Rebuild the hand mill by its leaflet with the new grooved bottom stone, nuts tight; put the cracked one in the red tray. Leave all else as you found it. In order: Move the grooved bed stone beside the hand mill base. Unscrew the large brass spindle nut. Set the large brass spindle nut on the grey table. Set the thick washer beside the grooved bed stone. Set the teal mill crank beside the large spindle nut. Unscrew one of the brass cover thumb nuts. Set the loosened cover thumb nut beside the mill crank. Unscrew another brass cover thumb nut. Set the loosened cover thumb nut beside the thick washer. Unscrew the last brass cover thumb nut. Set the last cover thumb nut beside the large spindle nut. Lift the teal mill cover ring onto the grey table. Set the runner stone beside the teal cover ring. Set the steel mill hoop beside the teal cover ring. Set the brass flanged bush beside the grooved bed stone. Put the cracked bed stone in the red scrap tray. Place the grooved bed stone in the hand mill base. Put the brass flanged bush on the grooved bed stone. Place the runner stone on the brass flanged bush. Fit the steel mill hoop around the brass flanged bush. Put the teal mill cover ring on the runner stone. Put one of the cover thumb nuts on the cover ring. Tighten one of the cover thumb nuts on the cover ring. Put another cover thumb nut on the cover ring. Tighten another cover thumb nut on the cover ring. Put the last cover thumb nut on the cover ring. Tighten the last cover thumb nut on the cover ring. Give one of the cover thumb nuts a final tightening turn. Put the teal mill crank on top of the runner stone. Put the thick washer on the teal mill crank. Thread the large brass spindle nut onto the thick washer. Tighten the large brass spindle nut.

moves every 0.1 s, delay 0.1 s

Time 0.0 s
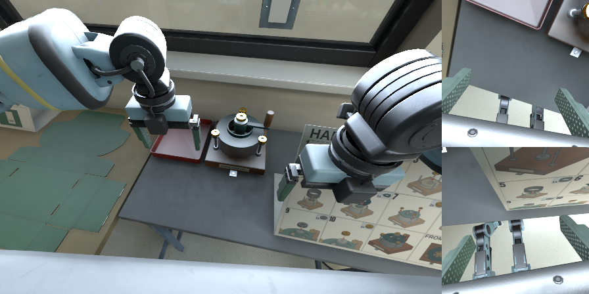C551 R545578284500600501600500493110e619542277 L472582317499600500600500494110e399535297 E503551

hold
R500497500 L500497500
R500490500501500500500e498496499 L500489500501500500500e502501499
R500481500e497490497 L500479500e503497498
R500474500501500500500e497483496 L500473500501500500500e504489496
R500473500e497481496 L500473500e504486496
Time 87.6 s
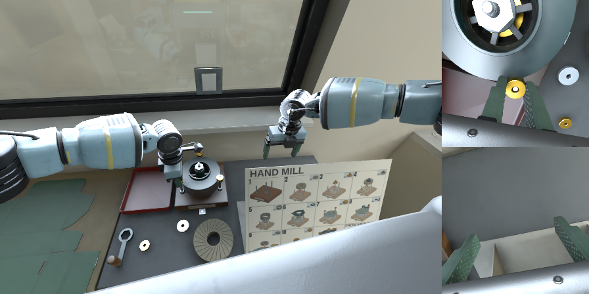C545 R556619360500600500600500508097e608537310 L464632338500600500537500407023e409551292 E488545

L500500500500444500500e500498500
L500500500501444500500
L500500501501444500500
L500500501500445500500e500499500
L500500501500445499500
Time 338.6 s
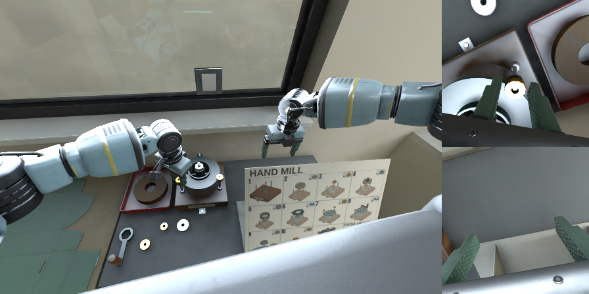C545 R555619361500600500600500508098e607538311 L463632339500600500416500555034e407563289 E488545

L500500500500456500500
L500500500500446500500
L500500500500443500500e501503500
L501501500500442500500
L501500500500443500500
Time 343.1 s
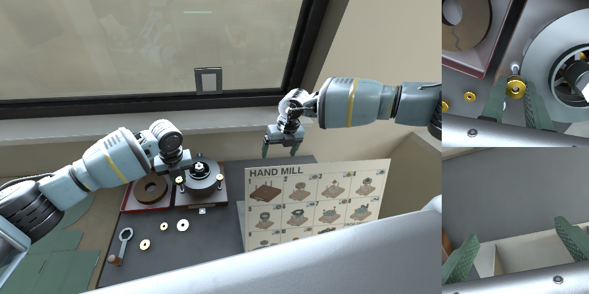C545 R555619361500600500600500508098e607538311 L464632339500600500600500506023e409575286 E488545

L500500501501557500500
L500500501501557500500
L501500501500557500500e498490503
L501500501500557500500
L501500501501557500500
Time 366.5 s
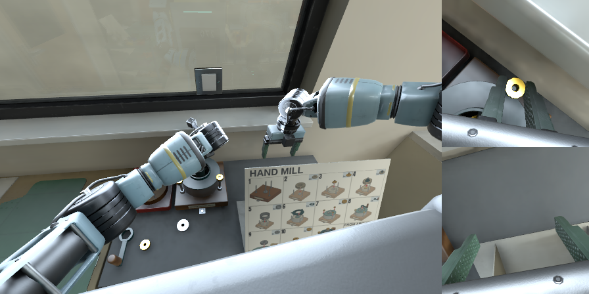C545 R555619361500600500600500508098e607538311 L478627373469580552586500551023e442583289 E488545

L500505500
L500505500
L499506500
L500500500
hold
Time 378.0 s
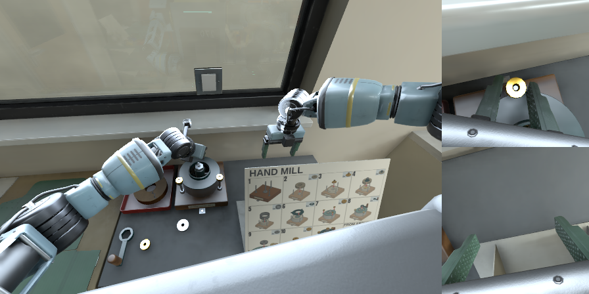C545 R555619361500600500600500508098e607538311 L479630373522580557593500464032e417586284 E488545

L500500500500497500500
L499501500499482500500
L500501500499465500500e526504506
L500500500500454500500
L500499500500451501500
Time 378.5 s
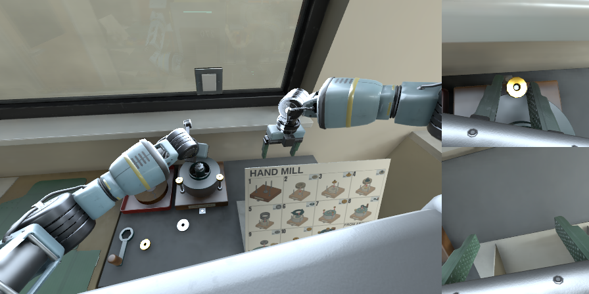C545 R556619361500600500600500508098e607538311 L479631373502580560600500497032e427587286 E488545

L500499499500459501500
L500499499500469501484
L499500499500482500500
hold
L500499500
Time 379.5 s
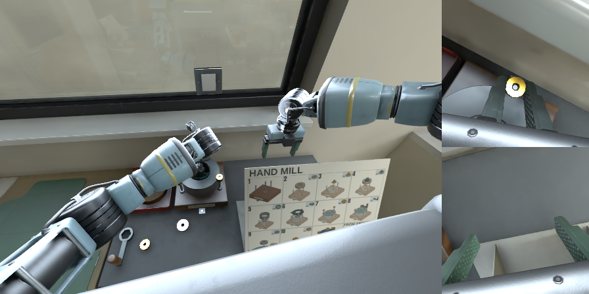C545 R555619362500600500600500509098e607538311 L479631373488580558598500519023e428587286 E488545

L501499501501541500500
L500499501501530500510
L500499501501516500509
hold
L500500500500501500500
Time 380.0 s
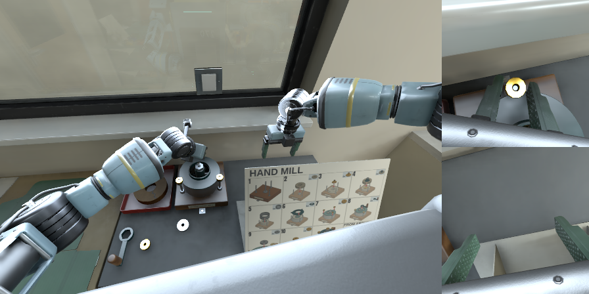C545 R555619361500600500600500508098e607538311 L479630373521580556593500464032e417585284 E488545

L500500500500497500500
L499500500500482500500
L500501500500465500500
L500500500500455500500
L500500499500452500500e550498510
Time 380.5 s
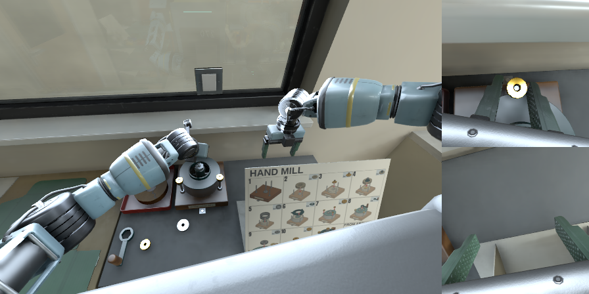C545 R555619361500600500600500508098e607538311 L479631373502580560600500497032e427588286 E488545

L500499499500458500500
L499499499500469501484
L499500499500483501500
L500500499
hold
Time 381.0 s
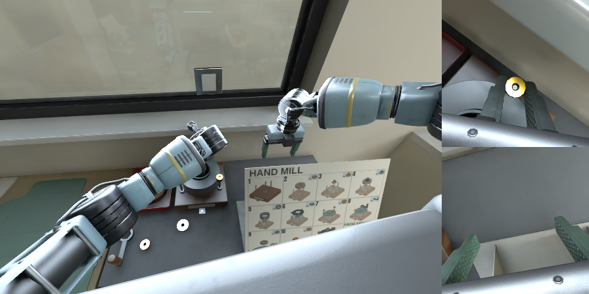C545 R555619361500600500600500508098e607538311 L478631373469580552586500551023e444585288 E488545

L500500500500503500500
L500500500500518500500
L501500501500535500490
L501500501500546500500e447504492
L501500501500549500500
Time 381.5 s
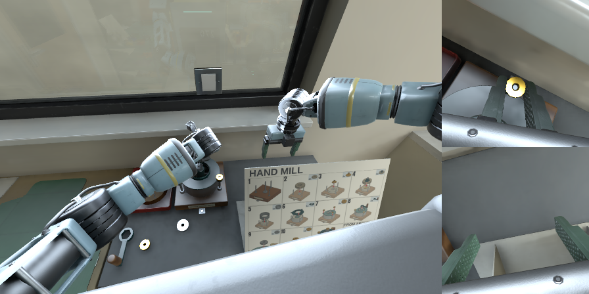C545 R555619361500600500600500508098e607538311 L479631373489580559598500519023e428587286 E488545

L501500500500541500500
L500500500501530500510
L500499500501516500509
L500499501
L501499500500501500500
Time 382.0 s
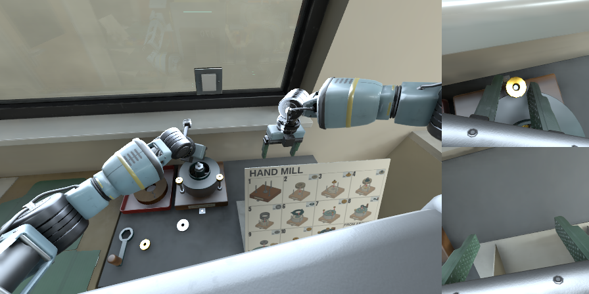C545 R555619361500600500600500508098e607538311 L479630373521580556593500464032e417586284 E488545

L500500500500497500500
L499501500500482500500e511501503
L500501500499465500500
L500500500500455500500
L500500500500452500500
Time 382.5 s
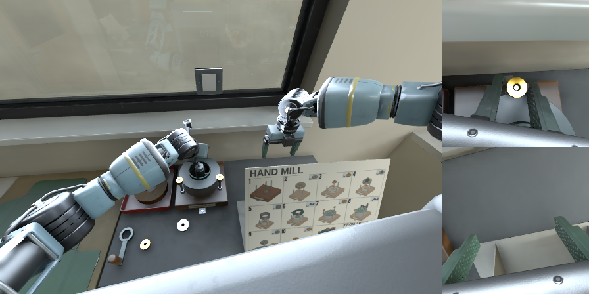C545 R555619362500600500600500508098e607538311 L479631373502580560600500497032e427587286 E488545

L500500499500458500500
L499499499500469501500
L498499499500483501500
hold
L500500500500499500500
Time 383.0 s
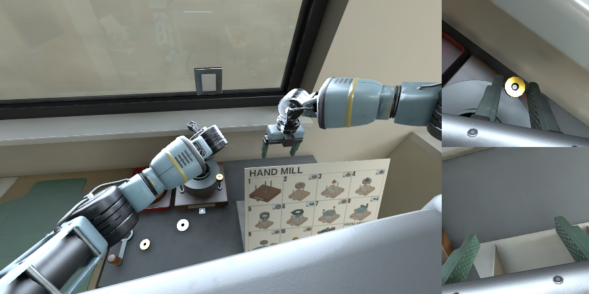C545 R555619361500600500600500508098e607538311 L478630373469580552586500551032e444585288 E488545

hold
L500500500
L500500500500500500484
hold
L500500500500503500500
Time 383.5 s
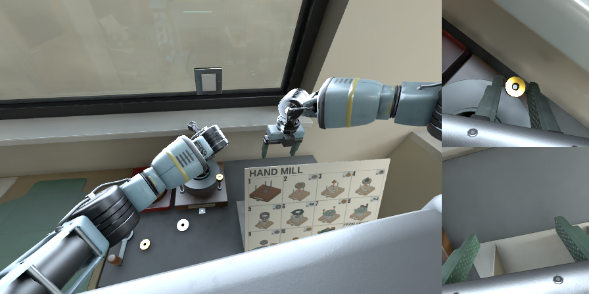C545 R555619361500600500600500508098e607538311 L478631373469580551586500551024e444585288 E488545

L500500501501518500500e473504498
L500500501501535500500
L501501502500546500500
L501501501500549500490
L501500501501542500500e461494495
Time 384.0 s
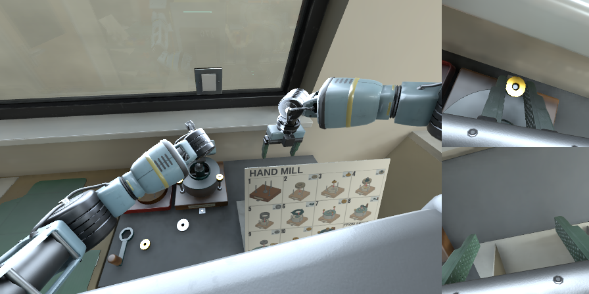C545 R555619362500600500600500508098e607538311 L479631373500580560600500501023e424588285 E488545

L500500501501530500510
L500500501501517500509
hold
hold
L500500500500497500500
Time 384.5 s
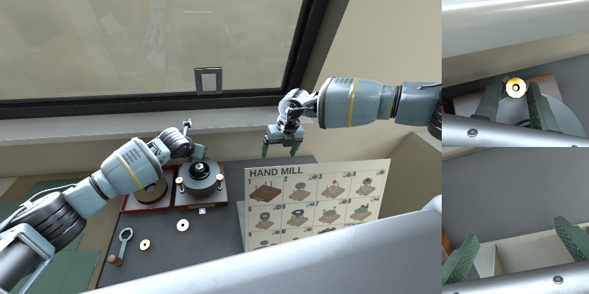C545 R555619361500600500600500508098e607538311 L479630373522579557593500464032e417585284 E488545

L500501500499482500500
L500501500499465500500
L500500500500454500500
L499499500500451501500
L499499499500458501500e548493509
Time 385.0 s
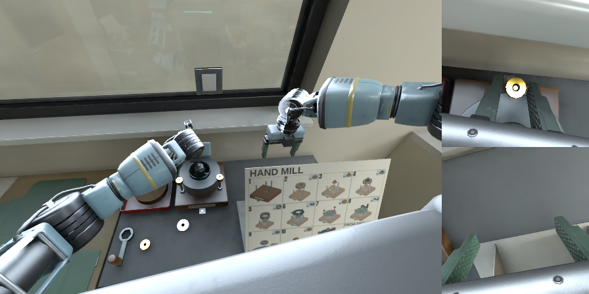C545 R555619361500600500600500508098e607538311 L479631373491580559599499516032e433588286 E488545

L500499498501469501484
L499500499501483500500
L500500499500494500500
hold
L500500500500503500500
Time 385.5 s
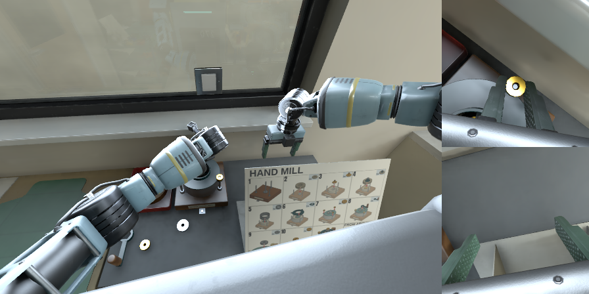C545 R555619361500600500600500508098e607538311 L479630373469580552586500551023e444585288 E488545

L500500501500518500500
L500500502500535500490
L500500502500546500500e447503492
L501500501500548500500
L501500501501542500500
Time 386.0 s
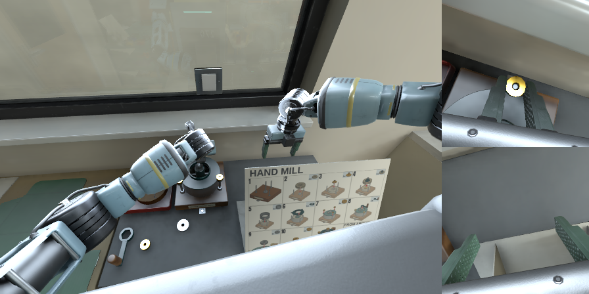C545 R555619361500600501600500508098e607538311 L479631373500580560600500501023e423587285 E488545

L500500501501530500510
L500500501501517500509
hold
hold
L500499500500497500500
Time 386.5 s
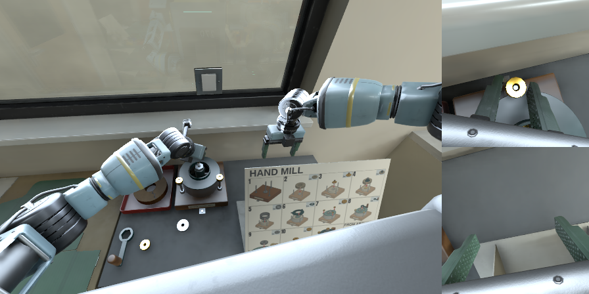C545 R555619361500600500600500508098e607538311 L479631373522580556593500464032e417586284 E488545

L500500500499482500500
L500501500499465500500
L500501500500454500500e541503508
L500499500500451501500
L499499499501458501500
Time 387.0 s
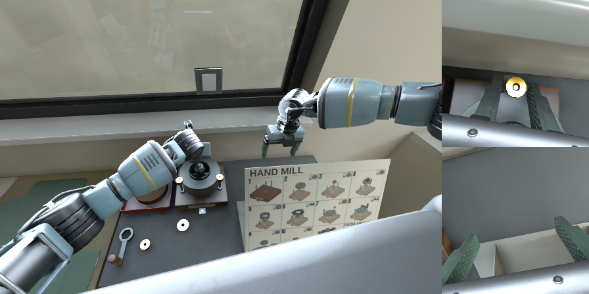C545 R555619361500600500600500508098e607538311 L479631373491580559599499515032e433587287 E488545

L499499499501469501484
L499500499500482500500
hold
hold
L500499500500503500500
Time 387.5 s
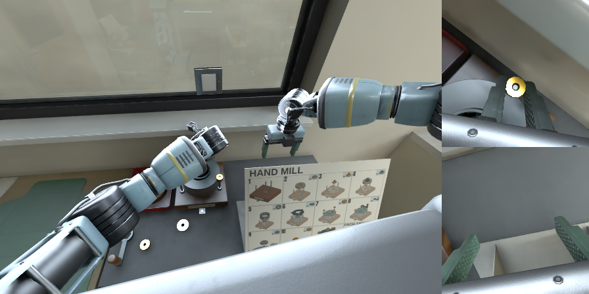C545 R555619361500600500600500508098e607538311 L478631373469580552586500551023e444585288 E488545

L500499500500518500500
L501499501500535500490e454507494
L501499501500546500500
L501499501500549500500
L501499500501542500500e462493494
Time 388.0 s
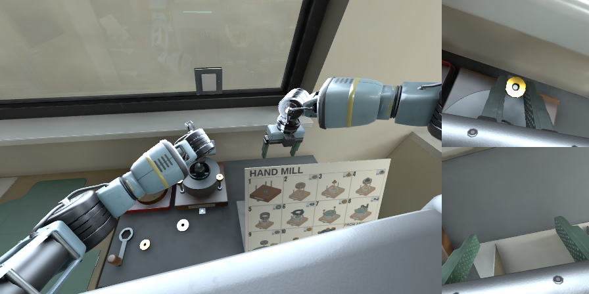C545 R556619361500600500600500508098e607538311 L479631373500580560600500500023e424588285 E488545

L500499500501530500510
L500499500501516500509
hold
L500500500500501500500
L500500500500497500500
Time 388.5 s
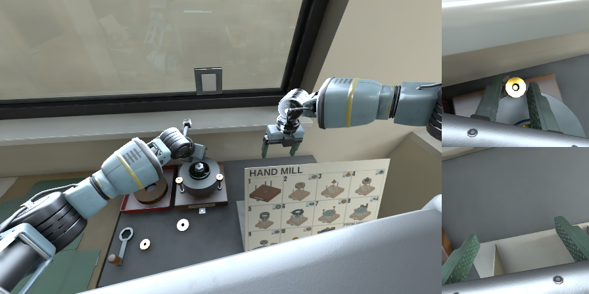C545 R555620362500600500600500508098e607539311 L479631373522580557593500464032e417585284 E488545

L500500501500482500500
L500501500499466500500
L500500500500455500500
L499499500500451501500
L500499499500458501500e548494509
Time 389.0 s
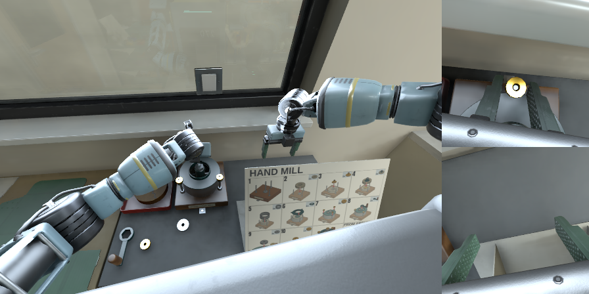C545 R555619362500600500600500508098e607539311 L479631373491580560599499515032e433588286 E488545

L500500498500469500500
L499500499500483500500
hold
L499500500500499501500
hold
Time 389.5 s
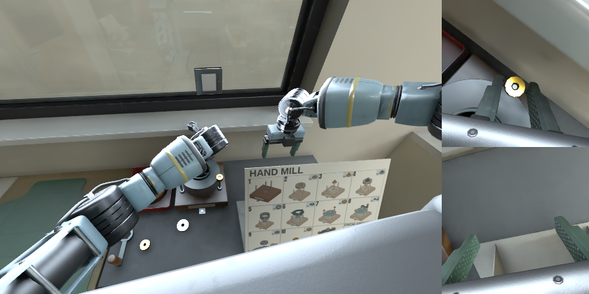C545 R555619361500600500600500508098e607538311 L479630373470580552586500551032e444585288 E488545

hold
L500499500500500500484
L500499500500503500500
L500500501500518500500
L501500502500535499500
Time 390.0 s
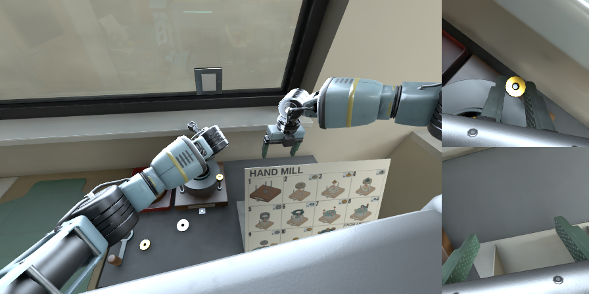C545 R555619361500600500600500508098e607538311 L478630373471580553588501547023e439586287 E488545

L501500502500546499500e446504492
L501500502501549500500
L501500501501542500490
L501500501501530500510
L500500501501516500509
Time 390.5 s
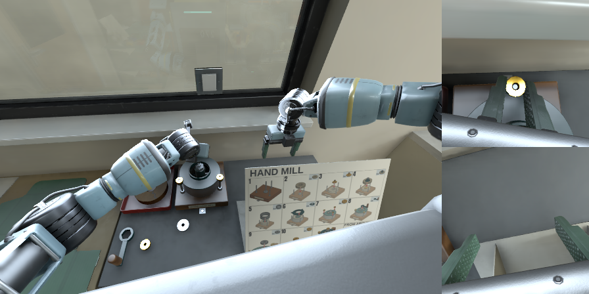C545 R556619361500600500600500508098e607538311 L479630373517580558596500472023e418586284 E488545

hold
hold
hold
hold
L501500501500497500500
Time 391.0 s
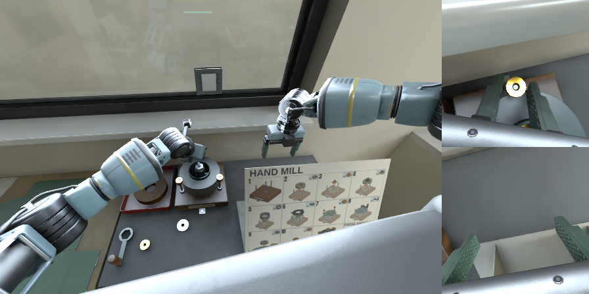C545 R555619361500600500600500508098e607538311 L479630373522580556593500464032e417586284 E488545

L501500500500482500500e512501503
L500500500500466500500
L500500500500455500500
L499500499500451500500
L499500499500458501500
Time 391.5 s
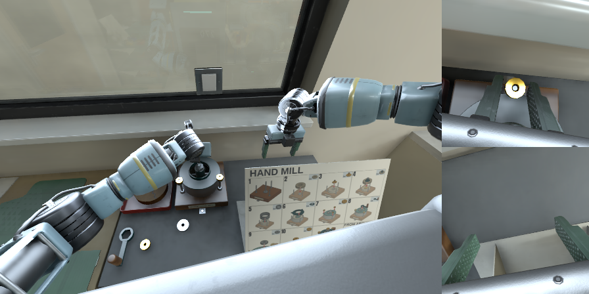C545 R555619361500600500600500508098e607538311 L479631373492580560599499515032e433588286 E488545

L499500499500469501484
L499499499500483500500
L500499499500494500500
hold
hold
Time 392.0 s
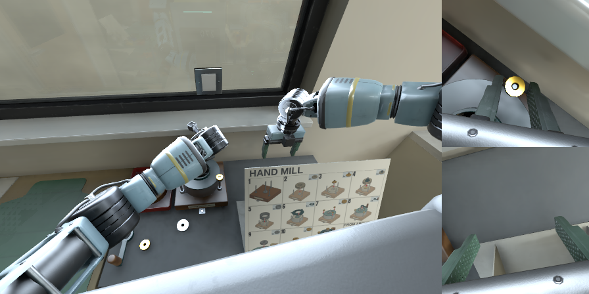C545 R555619361500600500600500508098e607538311 L479630373469580552586500551032e444586288 E488545

L500500500
hold
hold
L500500500500503500500
L500500501500518500490e474503498
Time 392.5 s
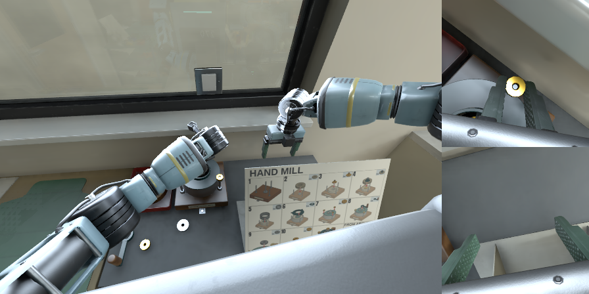C545 R555619361500600500600500508098e607538311 L479630373470580552587500550023e443586287 E488545

L501500501500535500500
L501500502500546500500
L501500501500548500500e451498492
L501500501501541500500
L501500501501530500510
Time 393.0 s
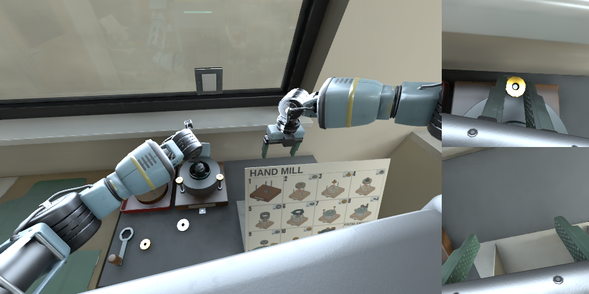C545 R555619362500600500600500508098e607538311 L479631373513580559598500478023e420587285 E488545

L501500501501517500509
L500500501
hold
L499500500500497500500
L499500500499482500500
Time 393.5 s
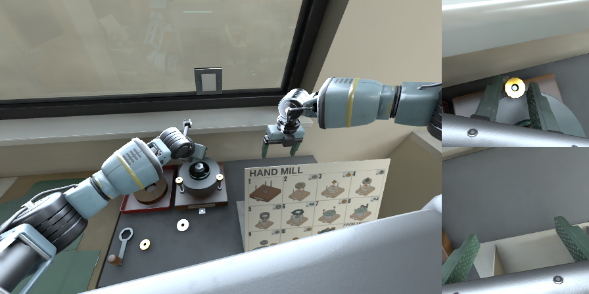C545 R555619361500600500600500508098e607538311 L479631373521580557594500465032e417586284 E488545

L500501500499465500500
L501500500500454500500
L500500500501451500500e550498509
L500499499501457500500
L499499499500469501484
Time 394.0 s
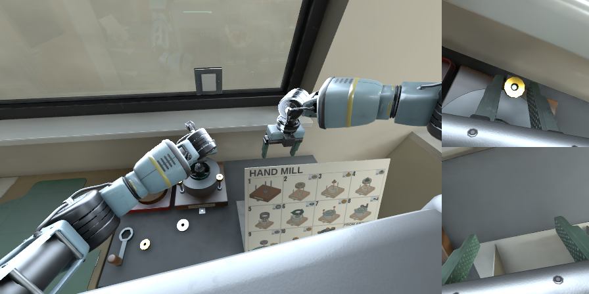C545 R555619362500600500600500508098e607538311 L479631373478580556593499537032e437587287 E488545

L499500498500483501500
L500499499500494500500
hold
L501499500500503500500
L501499501500519500500
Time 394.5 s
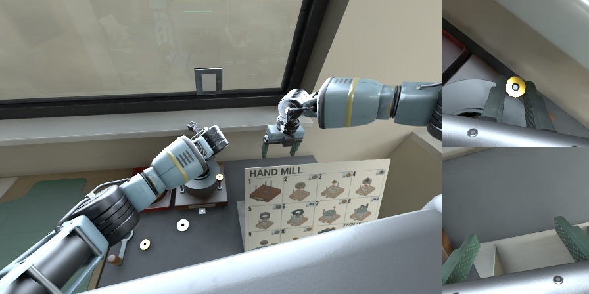C545 R555619361500600500600500508098e607538311 L478631373470580552586500550023e443585288 E488545

L501499501500536500490
L501500501500546500500e446504492
L501500501500548500500
L501499500501541500500
L501499500501530500510
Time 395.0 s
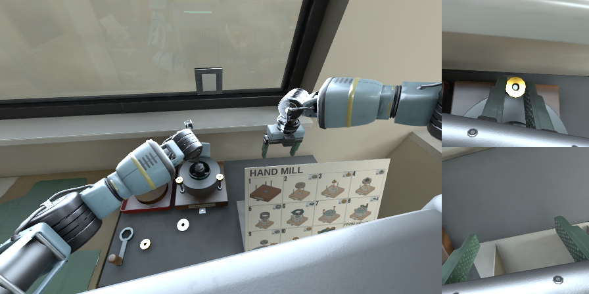C545 R555619362500600500600500508098e607538311 L479631373513580559598500478023e420587285 E488545

L501499500501516500509
L500499501501506500500
hold
L499500500500497500500
L499501500499482500500
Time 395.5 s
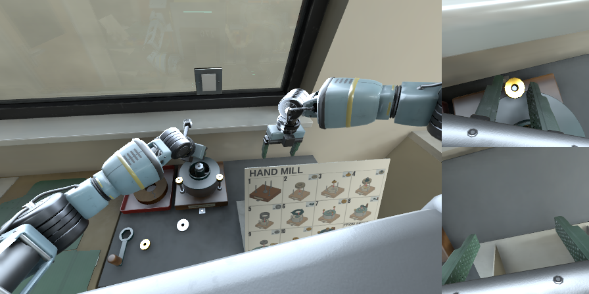C545 R555619361500600500600500508098e607538311 L479631373521580557594500465032e417586284 E488545

L500501500499465500500e526504505
L500500500500454500500
L500499500501451500500
L500499499500459500500
L500499498500469501500
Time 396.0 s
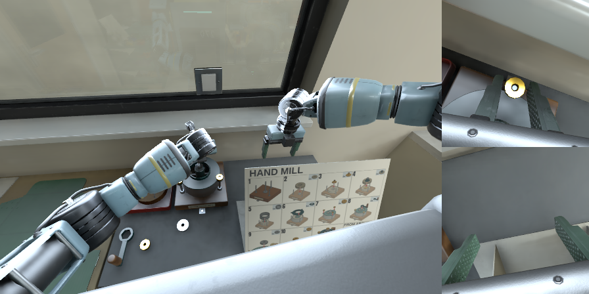C545 R555619361500600500600500508098e607538311 L479631373478580556593499537032e438587287 E488545

L499499499500482501500
hold
L499500500
hold
L500500500500500500484
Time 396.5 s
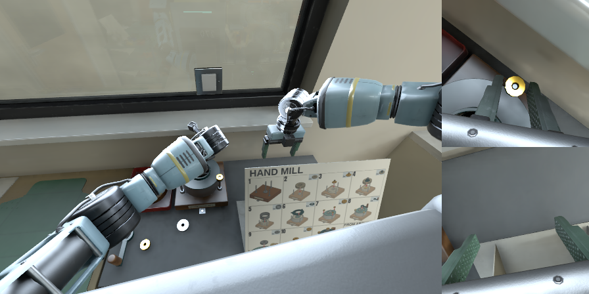C545 R555619361500600500600500508098e607538311 L479631373469580552586500551032e444586288 E488545

L500500500
L499501501500503500500
L500501501500518500500e473504498
L500501502500535500500
L500501502500546500500
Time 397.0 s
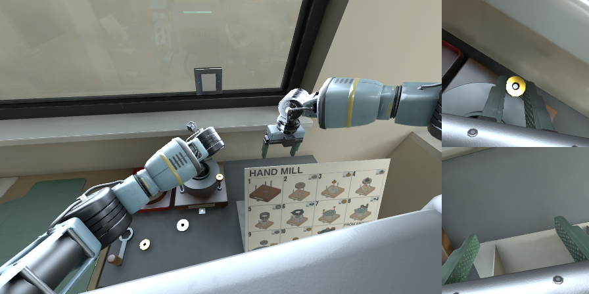C545 R555619361500600500600500508098e607538311 L479631373483580557596500528023e434587287 E488545

L500501502501549500490
L500501501501541500500e462494494
L500500501501531500510
L500500501501517500509
hold
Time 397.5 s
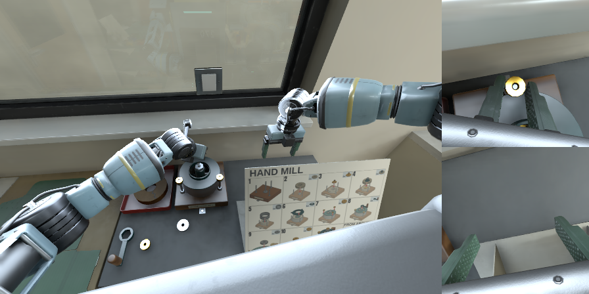C545 R555619361500600500600500508098e607538311 L479631373521580557593500464032e417586284 E488545

hold
L500500500500497500500
L500501500499482500500
L500501500499465500500
L500500500500454500500
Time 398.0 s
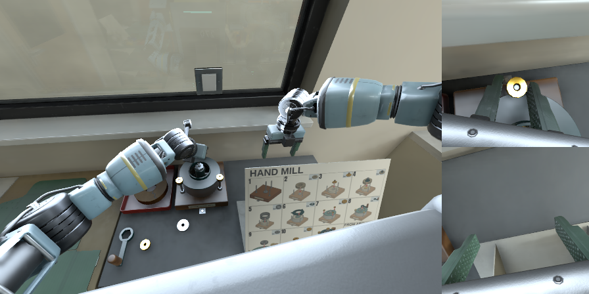C545 R556619361500600500600500508098e607538311 L479631373507580559599500489032e423587285 E488545

L499499500500451500500
L500499499500458500500e548493509
L500500499500469501484
L499500499501483501500
hold
